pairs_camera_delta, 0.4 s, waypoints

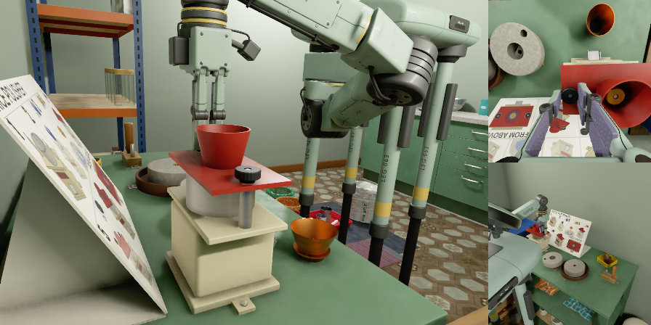R -62 -42 501, -4 96 26, 42 26 -87, 28. Base. Camera 1135, 5 -96 -26

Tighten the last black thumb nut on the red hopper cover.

position x=+0 y=+0 z=-1 rotation rx=+0.6 ry=-13.0 rz=-3.5 grip=+15 | base forward=+0 left=+0 turn_left=+0.0
